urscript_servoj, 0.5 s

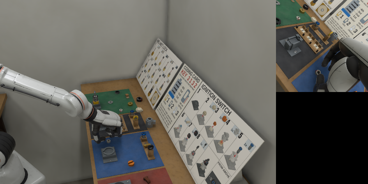R joints 47 -13 129 25 41 -67, 435 -270 18, 3 -1 -100, 97 -26 3, 12, tips 24 42 154, 25 90 156, 9 62 104, -14 57 93, -30 56 84. Torso joints 329. Base. Camera -207 -997 800, 66 57 -49, 64 -76 -1
servoj([0.8264, -0.2269, 2.2518, 0.4301, 0.7129, -1.1678])
rq_move(232)
set_thumb([0.024, 0.042, 0.154])
set_index([0.025, 0.090, 0.156])
set_middle([0.009, 0.062, 0.104])
set_ring([-0.014, 0.057, 0.093])
set_little([-0.030, 0.056, 0.084])
set_torso([0.329])
set_base([0.000, 0.000, 0.0000])

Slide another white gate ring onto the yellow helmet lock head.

servoj([0.8268, -0.2020, 2.2843, 0.5023, 0.6578, -1.2191])
rq_move(237)
set_thumb([0.025, 0.043, 0.155])
set_index([0.025, 0.090, 0.157])
set_middle([0.009, 0.061, 0.106])
set_ring([-0.014, 0.057, 0.095])
set_little([-0.029, 0.056, 0.084])
